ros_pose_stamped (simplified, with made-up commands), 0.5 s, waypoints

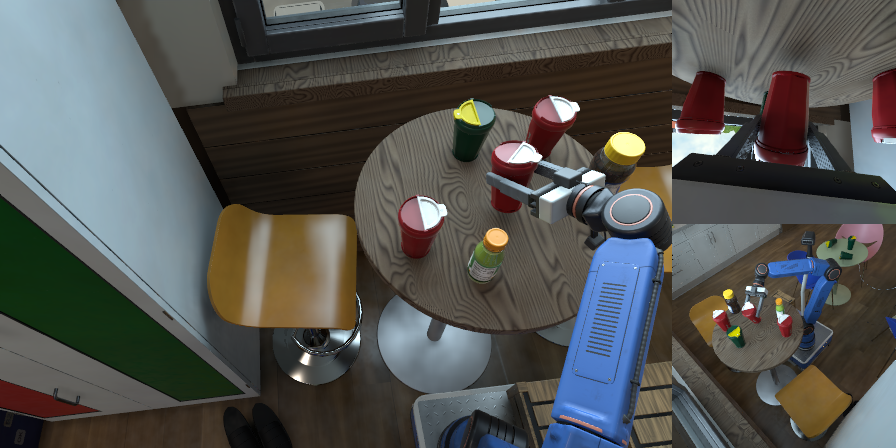R 228 -535 1136, 38 -80 -46, 92 39 8, 80. Camera 593 4 1907, 0 -52 -86, -99 10 -7
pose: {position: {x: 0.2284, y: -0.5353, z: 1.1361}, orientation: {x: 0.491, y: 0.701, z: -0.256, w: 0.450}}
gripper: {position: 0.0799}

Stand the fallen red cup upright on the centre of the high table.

pose: {position: {x: 0.2558, y: -0.5435, z: 1.1184}, orientation: {x: 0.393, y: 0.679, z: -0.307, w: 0.539}}
gripper: {position: 0.0700}
